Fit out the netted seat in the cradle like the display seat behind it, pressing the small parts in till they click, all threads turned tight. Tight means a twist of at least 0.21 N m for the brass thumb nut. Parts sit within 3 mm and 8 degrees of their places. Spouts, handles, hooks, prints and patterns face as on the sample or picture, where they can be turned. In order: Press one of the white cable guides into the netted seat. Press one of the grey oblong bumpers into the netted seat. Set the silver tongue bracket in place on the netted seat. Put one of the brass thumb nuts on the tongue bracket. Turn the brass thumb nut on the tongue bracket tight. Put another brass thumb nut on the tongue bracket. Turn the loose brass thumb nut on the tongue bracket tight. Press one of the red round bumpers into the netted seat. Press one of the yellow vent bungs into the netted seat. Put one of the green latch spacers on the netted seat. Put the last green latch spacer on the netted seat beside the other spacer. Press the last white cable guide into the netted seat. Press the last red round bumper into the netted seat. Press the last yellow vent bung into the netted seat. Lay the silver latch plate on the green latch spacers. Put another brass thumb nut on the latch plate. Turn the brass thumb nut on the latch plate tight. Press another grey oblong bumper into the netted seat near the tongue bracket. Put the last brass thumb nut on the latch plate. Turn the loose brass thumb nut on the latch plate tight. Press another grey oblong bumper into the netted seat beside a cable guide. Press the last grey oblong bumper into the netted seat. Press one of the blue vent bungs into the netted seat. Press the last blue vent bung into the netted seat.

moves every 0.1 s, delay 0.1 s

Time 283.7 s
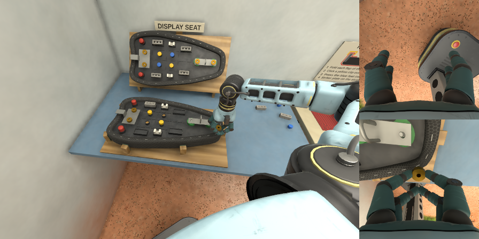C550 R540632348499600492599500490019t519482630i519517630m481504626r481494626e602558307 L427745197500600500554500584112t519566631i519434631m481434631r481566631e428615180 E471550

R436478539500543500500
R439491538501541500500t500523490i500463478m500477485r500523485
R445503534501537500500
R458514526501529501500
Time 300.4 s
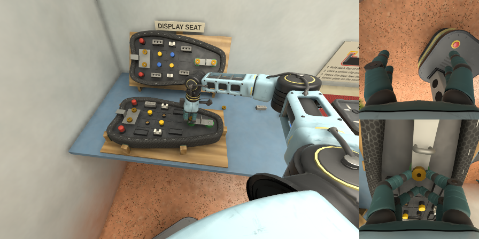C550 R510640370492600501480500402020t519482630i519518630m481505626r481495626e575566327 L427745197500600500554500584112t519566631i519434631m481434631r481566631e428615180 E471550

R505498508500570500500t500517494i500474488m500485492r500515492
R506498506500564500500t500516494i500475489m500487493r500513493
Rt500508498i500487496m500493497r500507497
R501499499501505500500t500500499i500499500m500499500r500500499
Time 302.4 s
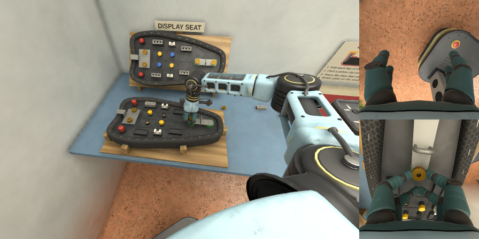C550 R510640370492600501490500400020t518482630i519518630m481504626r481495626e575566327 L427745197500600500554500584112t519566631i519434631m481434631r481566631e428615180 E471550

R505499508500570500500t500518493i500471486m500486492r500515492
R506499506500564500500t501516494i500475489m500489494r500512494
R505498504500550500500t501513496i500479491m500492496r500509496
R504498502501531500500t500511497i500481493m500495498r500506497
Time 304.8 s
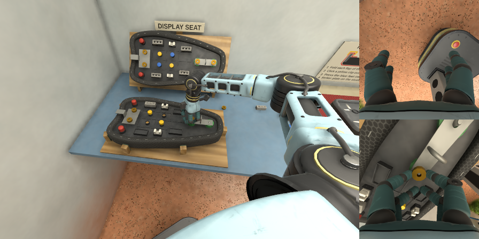C550 R510640368492600497529500404020t518482630i519518630m481506626r481495626e575566327 L427745197500600500554500584112t519566631i519434631m481434631r481566631e428615180 E471550

R500499509500571500500t500516493i500474488m500487493r500513493
R502499509500572500500t500511496i500481492m500493497r500506497
R504499508501572500500t500508497i500485494m500497499r500502499
R506499507501567500500t500506498i500488496m500499500r500499500
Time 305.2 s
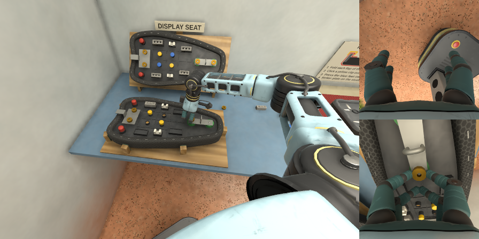C550 R510640371493600504452500412021t518482630i519518630m481506627r481494627e575567327 L427745197500600500554500584112t519566631i519434631m481434631r481566631e428615180 E471550

R506499505501556500500t500505499i500492497m500501500
R503499502500524500500t500502500i500497499m500500499
R499499498500488500500t500499500i500501500m500501500e499497501
R496499494500457500500t500497500i500503500m500502500r500498500
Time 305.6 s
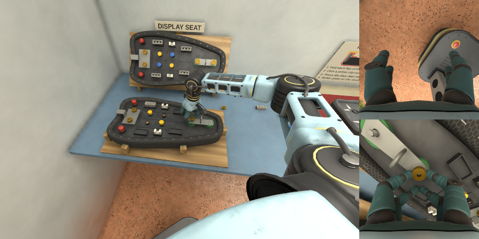C550 R511640373495600507421500439023t518481631i519520631m481507627r481493627e575567327 L427745197500600500554500584112t519566631i519434631m481434631r481566631e428615180 E471550

R495499492500440500500t500495500i500504500m500504500r500496500
R496499490500432500500t500494500i500506500m500512502r500488502
R497499489500429500500t500497500i500504500m500513503r500486503
R499499489500428500500i500501500m500512503r500488503
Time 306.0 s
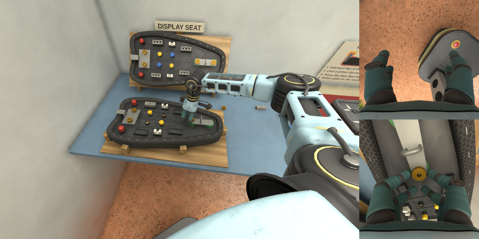C550 R510640370492600501483500401034t518475631i519525631m481517629r481484628e575567327 L427745197500600500554500584112t519566631i519434631m481434631r481566631e428615180 E471550

R501500489500428500500t501504500i500496500m500501502r500498502
R503500490500433500500
R504500491500444500500t500504500i500496500r500502501
R502499496500477500500t500504500i500496500r500502500e499498501
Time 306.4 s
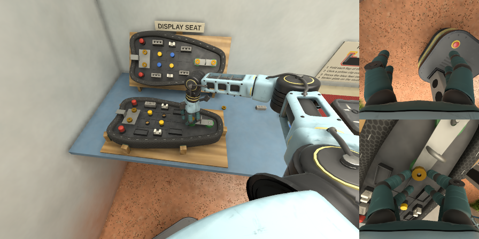C550 R510640367493600495555500417027t519479631i519522631m481518631r481481630e575567327 L427745197500600500554500584112t519566631i519434631m481434631r481566631e428615180 E471550

R499499501500512500500i500494499m500494499r500505499e499498501
R498499505500543500500t500515495i500477491m500477490r500523491
R497499507500560500500t500524488i500463479m500464478r500536479
R499499509500568500500t500524488i500464479m500470480r500530481
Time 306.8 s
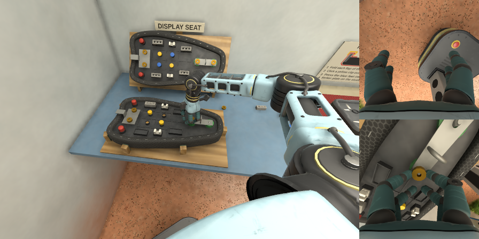C550 R510640368493600497538500407021t519482630i519518631m481506627r481493627e575566327 L427745197500600500554500584112t519566631i519434631m481434631r481566631e428615180 E471550

R500499509500571500500t500521491i500469484m500481489r500519489
R502499509501572500500t500515494i500475489m500488494r500512494
R504499508501572500500t500513496i500479492m500491497r500509497e499498501
R506499507501567500500t500510497i500482494m500494498r500506498
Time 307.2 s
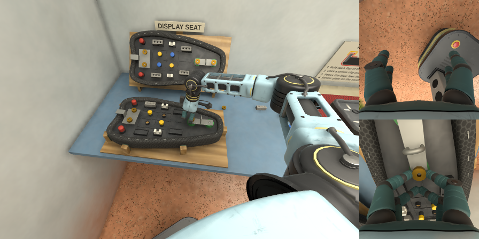C550 R510640371493600503461500408020t518482630i519518631m481505626r481494627e575567327 L427745197500600500554500584112t519566631i519434631m481434631r481566631e428615180 E471550

R506499505500556500500t500507498i500488496m500497499r500504499
R503499502500524500500t500503499i500496499m500499499r500502499
R499499498500488500500t500499499i500501499m500501499r500499499
R496499494500458500500t500497499i500503499m500502499r500497499
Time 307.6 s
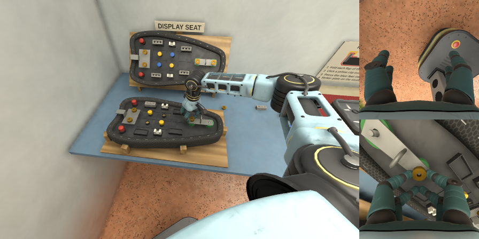C550 R511640373495600506421500439022t518481630i519519631m481506628r481493628e575566327 L427745197500600500554500584112t519566631i519434631m481434631r481566631e428615180 E471550

R495499492500440500500t500495500i500504500m500504500r500495500
R496499490500432500500t500493501i500506500m500513502r500488502
R497499489500429501500t500497501m500514503r500487503
R499499489500428501500i500502500m500512503r500489503
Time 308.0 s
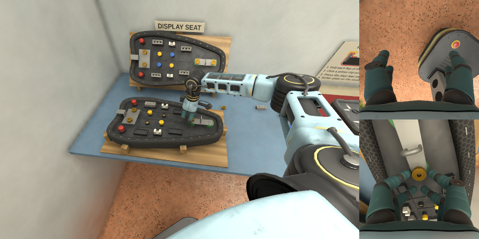C550 R510640370492600501483500401034t518475631i519525631m481516629r481483629e575567327 L427745197500600500554500584112t519566631i519434631m481434631r481566631e428615180 E471550

R501500489500428501500t500504500i500496500m500502502r500499502e499497501
R503500490500433500500
R504499492500444500500t500504501m500497501
R502499496500476500500t500504500i500496500
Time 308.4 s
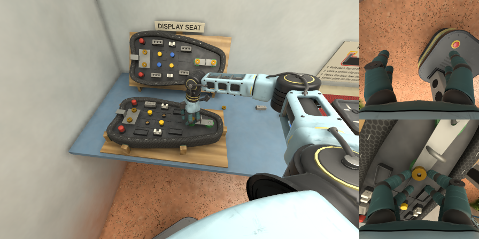C550 R510640367493600495555500417027t518478631i519522631m481519631r481482631e575566327 L427745197500600500554500584112t519566631i519434631m481434631r481566631e428615180 E471550

R499499501500512500500t501500500i500500501m500500501
R497499505500543500500t500508497i500488496m500488496r500513496
R497500507500560500500t500516494i500476490m500476489r500524489
R499500508500568500500t500522490i500467483m500469482r500531483
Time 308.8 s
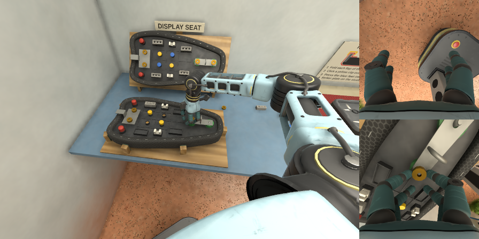C550 R510640368492600497529500404022t519481630i519519630m481509628r481492628e574566327 L427745197500600500554500584112t519566631i519434631m481434631r481566631e428615180 E471550

R500499509501571500500t500519492i500471486m500480489r500520489
R502499509501572500500t500516494i500475489m500487493r500513493e501497500
R504499508501572500500t500514495i500478491m500490495r500510495
R505499507500567500500t500512496i500481493m500492497r500507497
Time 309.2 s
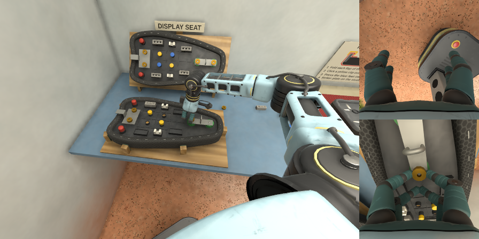C550 R510640371493600504452500412021t519482630i519519630m481506627r481495626e575566327 L427745197500600500554500584112t519566631i519434631m481434631r481566631e428615180 E471550

R505499505500556500500t500509497i500486495m500495498r500505498
R502499501500524500500t500503499i500495499m500498499r500502499
R499499498500488500500t500499500i500501500m500501500r500499500
R496499494500458500500t500497500i500503500m500503500r500497500
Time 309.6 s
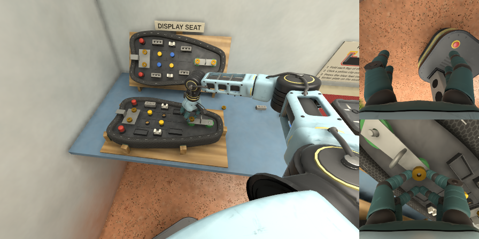C550 R511640373495600507421500439023t519481630i519519631m481507627r481494627e575566327 L427745197500600500554500584112t519566631i519434631m481434631r481566631e428615180 E471550

R495499492500440500500t500496500i500505500m500504500r500496500
R496499490500432500500t500494500i500506500m500512502r500488502
R498499489500429500500t500497501i500503500m500513503r500486503
R500500489500428500500m500512503r500487503
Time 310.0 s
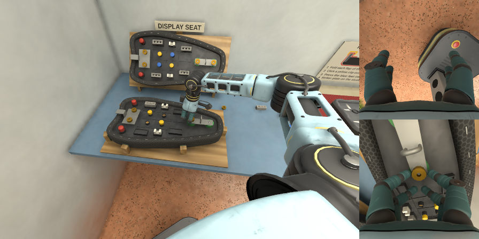C550 R510640370492600501483500401034t519475631i519525631m481517629r481484629e575567327 L427745197500600500554500584112t519566631i519434631m481434631r481566631e428615180 E471550

R501500489500428501500t500504500i500496500m500501502r500498502
R503499490500433501500t500505500m500498501e499497501
R503499492500444500500t500505500i500496500r500503501
R502499496500477500500t500504500i500496500
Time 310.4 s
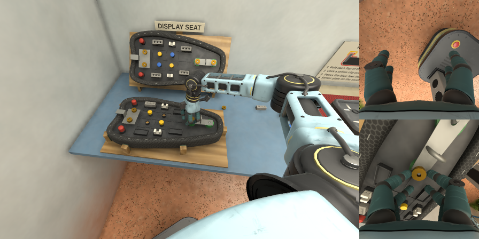C550 R510640367493600496549500413027t519479631i519522631m481519631r481481631e575567327 L427745197500600500554500584112t519566631i519434631m481434631r481566631e428615180 E471550

R499500500500512500500t500506498i500491497m500491497r500509497
R498499505500543500500t500517492i500474488m500474487r500526487
R497499507500560500500t500526487i500462478m500463477r500536477
R499499509500568500500t500522490i500467482m500475485r500524485
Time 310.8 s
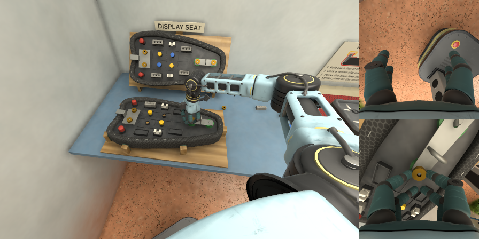C550 R510641368492600497538500407021t519482630i519519630m481506626r481494626e575566327 L427745197500600500554500584112t519566631i519434631m481434631r481566631e428615180 E471550

R500499509500571500500t500520492i500469485m500482490r500518490
R503498509501572500500t500518493i500473487m500485492r500515492e501498500
R504498508501572500500t500516494i500475489m500487494r500513494e501498500
R505499507501567500500t500514495i500477491m500490495r500510495e499498501
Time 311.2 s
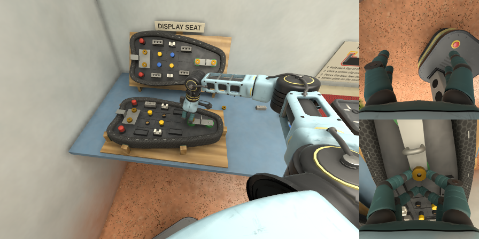C550 R510641371492600503461500408020t519482630i519519630m481505626r481494626e575567327 L427745197500600500554500584112t519566631i519434631m481434631r481566631e428615180 E471550

R506499505500559500500t500513495i500480492m500492496r500508496
R504499503500541500500t500511497i500482494m500494498r500506498
Rt500509498i500485495m500496499r500504499
Ri500486495m500497499r500503499
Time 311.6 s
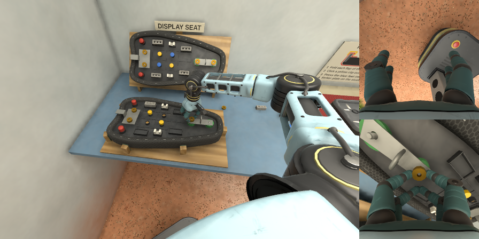C550 R511641373496600507415500447021t519482630i519519630m481506627r481494627e575566327 L427745197500600500554500584112t519566631i519434631m481434631r481566631e428615180 E471550

Rt500507498i500489497m500499500r500501500
R500499499t500505499i500492498m500502501r500498501
Rt500504499i500494499m500504502r500496502
R499499498500492500500t500502499i500497499m500502500r500498500
R497499497500478500500t500501500i500499500m500498499r500502499
